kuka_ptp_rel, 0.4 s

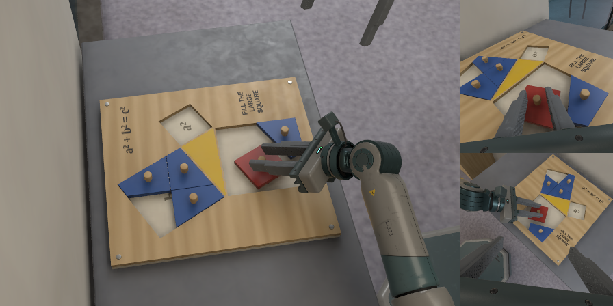R joints -17 106 35 142 -78 65 29, 432 -311 1083, 35 25 -90, 53 -85 -3, 128. L joints 48 8 -76 108 11 -66 -133, 586 -207 843, 60 -57 -55, -69 -72 0, 36. Torso joints 675. Camera 825 565 1955, -13 -58 -81, -98 21 0

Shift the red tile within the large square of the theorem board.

L: PTP_REL {A1 -0.04, A2 -0.05, A3 -0.07, A4 -0.14, A5 -0.09, A6 0.11, A7 0.03}
